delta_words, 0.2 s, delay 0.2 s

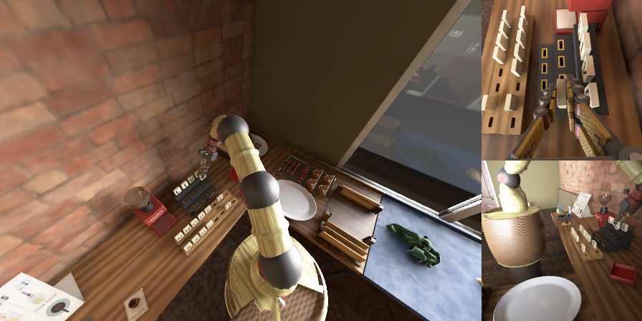R -248 848 607, -38 79 -48, -78 0 62, 13. Base. Camera 1045, 0 76 65, 100 0 0

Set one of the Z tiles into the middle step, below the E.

R right 1 down 12 tipaway 0 close 13 B500500500
